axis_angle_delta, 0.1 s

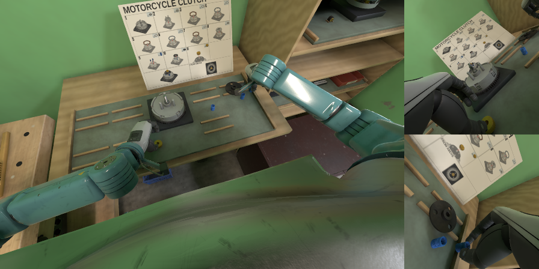R 498 -352 65, 4 -32 -95, 98 -18 10, 4, tips 16 32 124, 16 59 125, 6 44 66. L 376 66 67, 26 -15 -95, -95 16 -28, 39, tips 15 -20 124, 24 -74 125, 7 -74 125. Base. Camera 113 -19 530, 44 -14 -89, -29 -96 0

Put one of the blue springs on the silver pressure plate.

right position: 0.0 3.5 1.2; rotation: 0.00 0.00 1.00 6.6; gripper: 0.0; thumb: 0.0 0.6 -0.2; index: 0.1 -0.5 -0.1; middle: 0.0 0.1 -0.2
left gripper: 3.9; thumb: 0.0 0.1 0.0; index: 0.0 0.0 0.0; middle: 0.0 0.0 0.0
base: 0.0 0.0 0.0
